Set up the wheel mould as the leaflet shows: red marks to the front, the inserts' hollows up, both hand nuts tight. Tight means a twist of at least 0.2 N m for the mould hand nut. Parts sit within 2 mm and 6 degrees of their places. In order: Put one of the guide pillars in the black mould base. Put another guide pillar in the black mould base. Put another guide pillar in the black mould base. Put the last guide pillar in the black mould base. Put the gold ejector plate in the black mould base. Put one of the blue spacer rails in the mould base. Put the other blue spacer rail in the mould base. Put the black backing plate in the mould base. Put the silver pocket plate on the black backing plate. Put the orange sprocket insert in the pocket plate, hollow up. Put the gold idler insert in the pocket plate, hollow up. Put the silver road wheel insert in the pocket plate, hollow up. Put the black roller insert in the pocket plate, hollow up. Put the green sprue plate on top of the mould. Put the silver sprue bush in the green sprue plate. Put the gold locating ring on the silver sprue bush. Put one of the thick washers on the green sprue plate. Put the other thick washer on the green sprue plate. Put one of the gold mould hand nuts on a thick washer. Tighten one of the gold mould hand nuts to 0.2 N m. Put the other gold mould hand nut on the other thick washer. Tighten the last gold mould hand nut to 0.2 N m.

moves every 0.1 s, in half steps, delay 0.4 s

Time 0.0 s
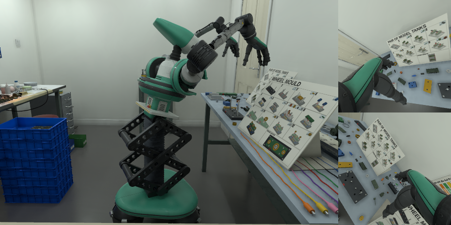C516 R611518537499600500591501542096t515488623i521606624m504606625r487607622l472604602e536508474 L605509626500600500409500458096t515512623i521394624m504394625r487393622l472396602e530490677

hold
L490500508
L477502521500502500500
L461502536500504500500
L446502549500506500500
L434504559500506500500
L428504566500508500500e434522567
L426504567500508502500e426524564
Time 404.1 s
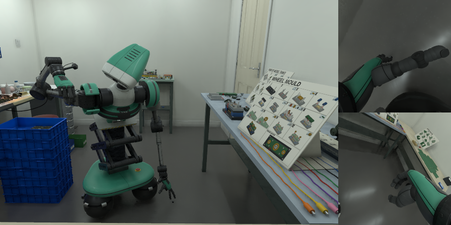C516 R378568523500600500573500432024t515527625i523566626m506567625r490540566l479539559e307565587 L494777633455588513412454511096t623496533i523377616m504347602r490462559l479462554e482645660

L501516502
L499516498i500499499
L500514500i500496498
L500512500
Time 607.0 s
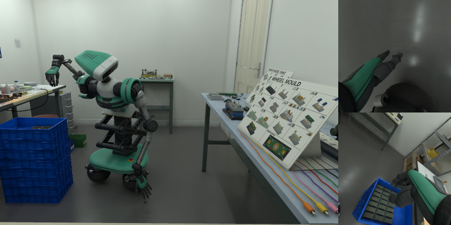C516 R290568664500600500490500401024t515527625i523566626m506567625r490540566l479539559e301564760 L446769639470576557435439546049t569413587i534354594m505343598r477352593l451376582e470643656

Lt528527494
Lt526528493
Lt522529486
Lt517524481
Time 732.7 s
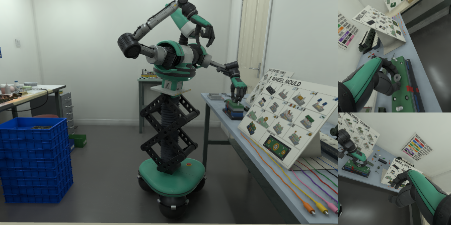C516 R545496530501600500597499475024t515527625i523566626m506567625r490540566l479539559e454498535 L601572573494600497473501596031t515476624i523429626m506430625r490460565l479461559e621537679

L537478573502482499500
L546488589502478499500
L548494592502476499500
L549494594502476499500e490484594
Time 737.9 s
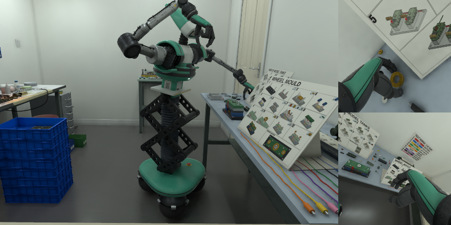C516 R545496530501600500597499475024t515527625i523566626m506567625r490540566l479539559e454498535 L665593686500600500403500525056t515490625i523419626m506420625r490460566l478461559e590511751

Li500506500m500501500
Li500507500m500499500
L498502501i500507500
Lt500498500i500503499m500501500
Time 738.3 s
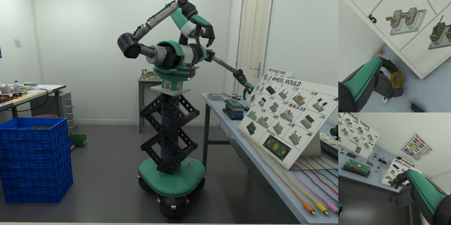C516 R545496530501600500597499475024t515527625i523566626m506567625r490540566l479539559e454498535 L665593686500600500403500525049t515490625i523425626m506426626r490460566l478461559e590510751

Lt500491500i500504499m500505499r500500499l501500499
Lt501484499i499506498m500508498r500500497l501500497
Lt501481498i499508498m500508498
Li499509498m500506498r500500497
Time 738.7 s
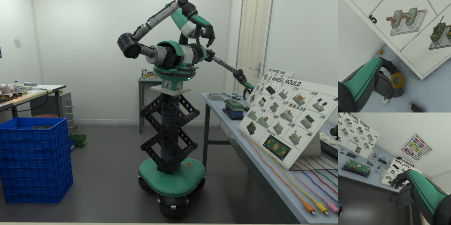C516 R545496530501600500597499475024t515527625i523566626m506567625r490540566l479539559e454498535 L665593686501600500403501525047t515491625i524431626m506426626r490460566l478461559e590510751

Lt501481497i499511497m500508498r500500497l501500498
Lt501481497i499512497l501499498
Lr500500497l500499498
L500498500t501480497r500500497l500500498
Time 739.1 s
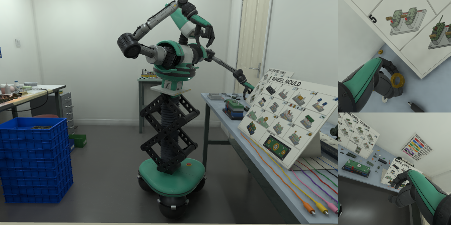C516 R545496530501600500597499475024t515527625i523566626m506567625r490540566l479539559e454498535 L665593686500600500403500525042t515488625i524432625m506431625r490460563l479461556e590510751

L500482500
L500460500i498510498r500499498l500499498
L500438500
L498424501
L499408498i498511497m499508497r500499499l500499499
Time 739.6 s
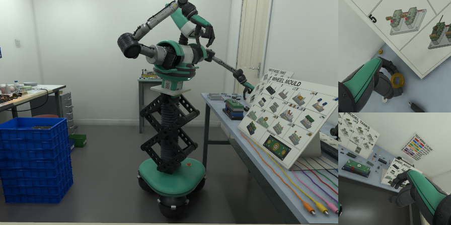C516 R545496530501600500597500475024t515527625i523566626m506567625r490540566l479539559e454498535 L665592686500600500403500525041t515488624i525433625m506431625r490460559l479460553e589510752

L496398493
L488400477499504503500
L476412456499508503500r499499499
L464440433500514500500
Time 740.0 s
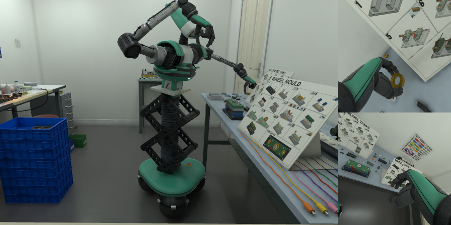C516 R545496530501600500597499475024t515527625i523566626m506567625r490540566l479539559e454498535 L665576686501600500403501525041t515487624i524432626m506431625r490459557l479459552e586506753

L454468416500518500500
L452490408500518500500
L450500404500518500500
L450504404501518502500
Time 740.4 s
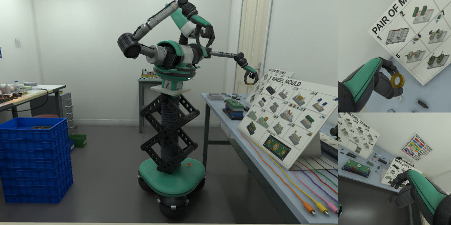C516 R545496530501600500597499475024t515527625i523566626m506567625r490540566l479539559e454498535 L660558677500600500405500531041t515487624i524432626m506431625r490458556l478458551e585505753

L448506405499520503500
L448506405498520501500e557532453
L448504405500518500500
L448502405500518500500
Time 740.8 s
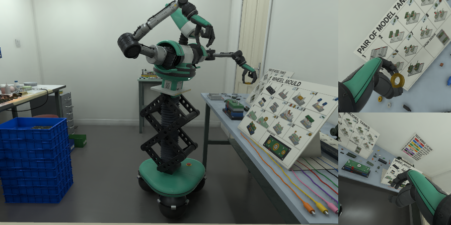C516 R545496530501600500597499475024t515527625i523566626m506567625r490540566l479539559e454498535 L649557657500600501410500543041t515487624i524432626m506431625r490458556l478458551e596512748

L448506405500520500500
L448506405500520500500
L449504407500518500500e549528414
L449504407500518500500e544522413
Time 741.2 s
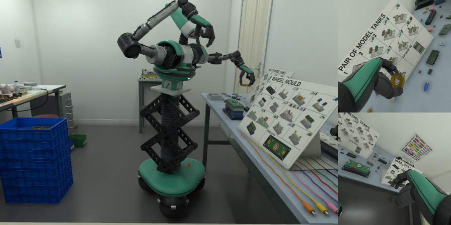C516 R545496530501600500597499475024t515527625i523566626m506567625r490540566l479539559e453498535 L637558637500600500417500555041t515487624i524432626m506431625r490458556l478458551e608519736

L448504405500520500500e536522407
L448504405498520501500e528524405
L448504405497518499500e523518403
L448504408499518498500e515514403
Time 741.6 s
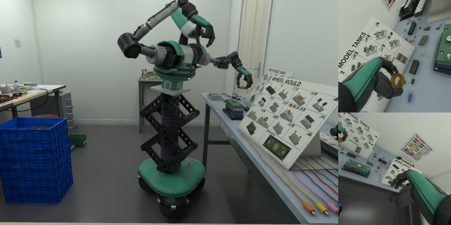C516 R545496530501600500597499475024t515527625i523566626m506567625r490540566l479539559e454498535 L626560617500600501426500567041t515487624i524432626m506431625r490458556l478458551e619526717

L449504407500518500500e508508402
L449504407500518500500e502506403
L449506410498518501500e496506409
L453510418497518499500e489508422
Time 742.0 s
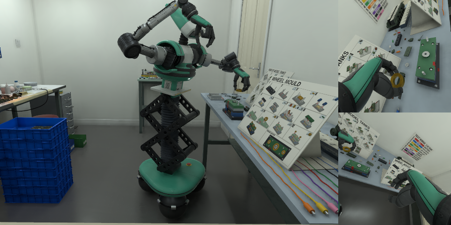C516 R545496530500600500597500475024t515527625i523566626m506567625r490540566l479539559e454498535 L615561597500600500436500577041t515487624i524432626m506431625r490458556l478458551e624530696

L463516431497514499500e486506437
L479526461498508501500
L493532488
L500522500
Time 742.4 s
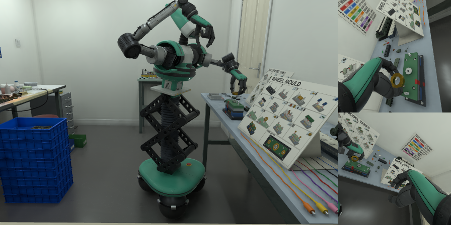C516 R545496530501600500597500475024t515527625i523566626m506567625r490540566l479539559e454498535 L604563578500600501447500585041t515487624i524432626m506431625r490458556l478458551e623531676

hold
hold
hold
hold
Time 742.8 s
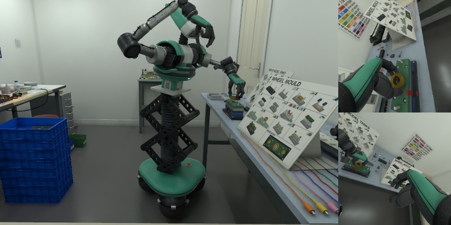C516 R545496530501600500597500475024t515527625i523566626m506567625r490540566l479539559e453498535 L601568572500600500450500586041t515487624i524432626m506431625r490458556l478458551e621534672

L501500502
hold
L500498500502500499500
L500498500
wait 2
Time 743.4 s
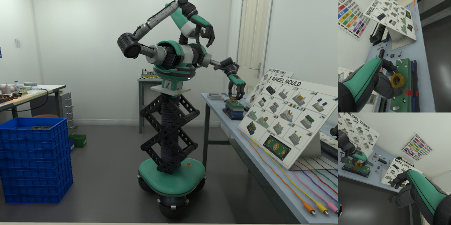C516 R545496530501600500597499475024t515527625i523566626m506567625r490540566l479539559e453498536 L601568572500600500450500586041t515487624i524432626m506431625r490458556l478458551e621534672

L501498497498500501500
L502500495496500502500
L502502495496500502500
L501504497
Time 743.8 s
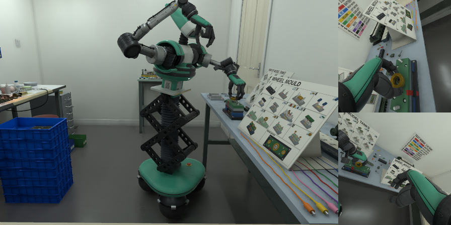C516 R545496530501600500597499475024t515527625i523566626m506567625r490540566l479539559e453498536 L601568572500600501450499586041t515487624i524432626m506431625r490458556l478458551e621534672

L500504500
L498506501
L498506501
L500504500
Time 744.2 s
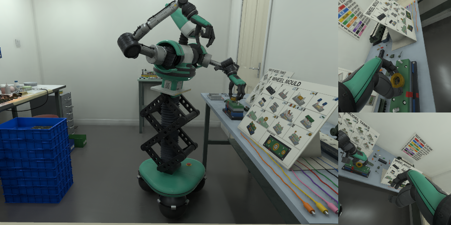C516 R545496530501600500597499475024t515527625i523566626m506567625r490540566l479539559e453498536 L601569571499600499450501586041t515487624i524432626m506431625r490458556l478458551e621534672

L500502500
hold
hold
hold
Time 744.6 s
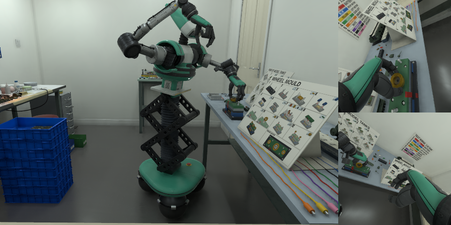C516 R545496530501600500597499475024t515527625i523566626m506567625r490540566l479539559e453498536 L601570571499600499450501586041t515487624i524432626m506431625r490458556l478458551e620535672

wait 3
L500504500
L500510500
hold
L499502503
hold
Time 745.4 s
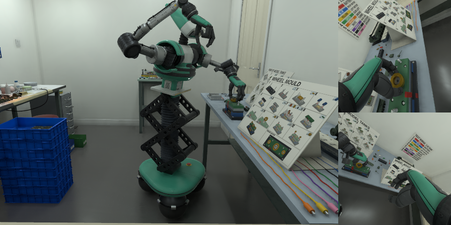C516 R545496530501600500597499475024t515527625i523566626m506567625r490540566l479539559e453498536 L601571571499600499450501586041t515487624i524432626m506431625r490458556l478458551e620535672

Lt500481498i498512497m501508498r500499499
L500498500
hold
hold
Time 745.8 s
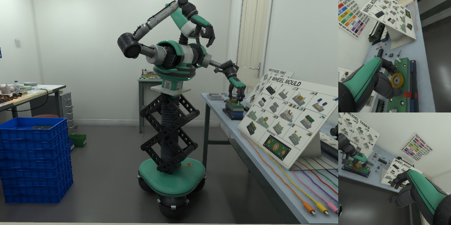C516 R545496530501600500597499475024t515527625i523566626m506567625r490540566l479539559e453498536 L601572571499600499450501586041t515487624i524432626m506431625r490458556l478458551e620536672

Lt501485498i499509498m500506498
Lt500495499i500503499m500502499
Lt500501500i500499500m500499500
Lt500501500i500499500m500499500
